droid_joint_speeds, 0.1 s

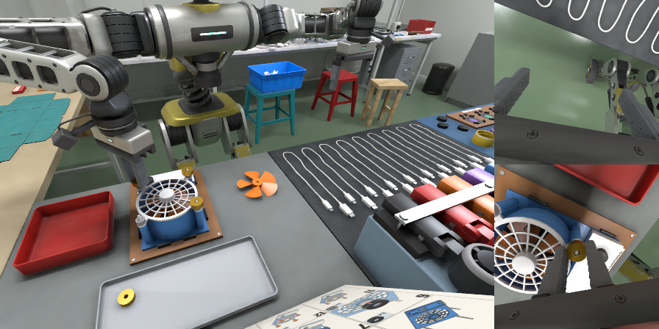R joints 106 72 -111 127 -89 83 -67, 341 -281 896, -1 0 -100, -86 -52 1, 23. L joints 124 100 -106 132 -82 107 -146, 266 381 972, 0 0 -100, 0 -100 0, 110. Torso joints 364. Base. Camera 789 -259 1223, -70 38 -60, 47 88 0

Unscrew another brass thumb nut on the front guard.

[-0.11, 0.07, 0.12, 0.04, -0.02, 0.01, -2.18, 1.00, 0.00, 0.00, 0.00, 0.00, 0.00, -0.01, 0.00, 0.00, 0.001, 0.000, 0.000, 0.00]
